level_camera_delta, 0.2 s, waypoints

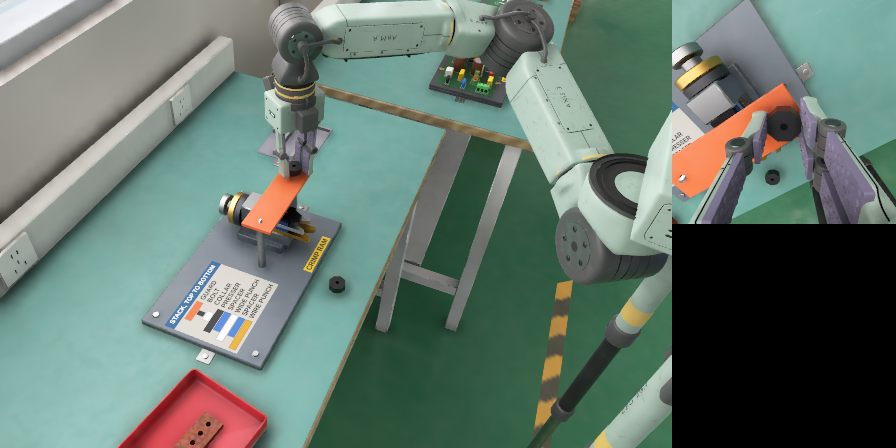R -32 660 795, 0 100 0, 82 0 57, 27. Base. Camera 806, 4 71 70, 100 -6 0

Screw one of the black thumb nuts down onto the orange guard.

R500500500500561501492 B500500500
